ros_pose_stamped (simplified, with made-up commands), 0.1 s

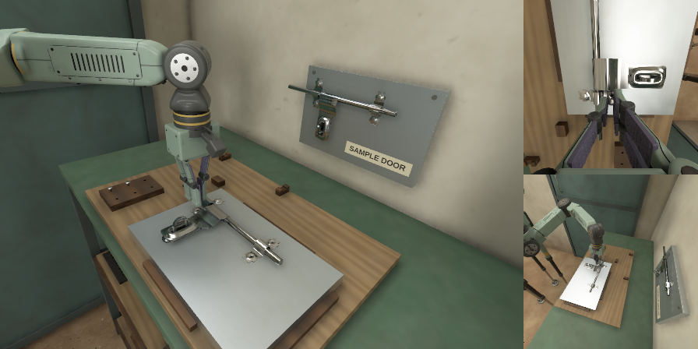R 631 148 87, 0 0 -100, -100 -8 0, 8. Camera 423 -295 406, 56 66 -49, 78 -62 6
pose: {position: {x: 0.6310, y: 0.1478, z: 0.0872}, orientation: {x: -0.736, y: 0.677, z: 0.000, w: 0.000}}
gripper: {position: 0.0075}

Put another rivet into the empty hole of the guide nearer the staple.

pose: {position: {x: 0.6310, y: 0.1478, z: 0.0792}, orientation: {x: -0.736, y: 0.677, z: 0.000, w: 0.000}}
gripper: {position: 0.0000}
